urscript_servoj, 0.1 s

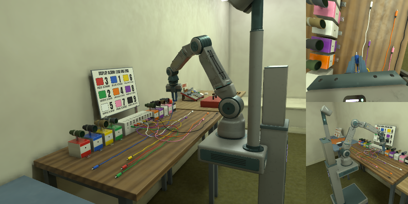R joints 0 22 -28 102 -1 48 49, 527 -231 159, 8 -25 -97, -96 -29 0, 11. Torso joints 485. Base. Camera -228 1177 440, 55 -81 -18, -83 -55 -5
servoj([-0.0069, 0.3863, -0.4817, 1.7789, -0.0221, 0.8390, 0.8578])
rq_move(231)
set_torso([0.485])
set_base([0.000, 0.000, 0.0000])

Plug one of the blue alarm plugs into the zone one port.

servoj([-0.0944, 0.3241, -0.4334, 1.8569, -0.0637, 0.8112, 0.8306])
rq_move(254)
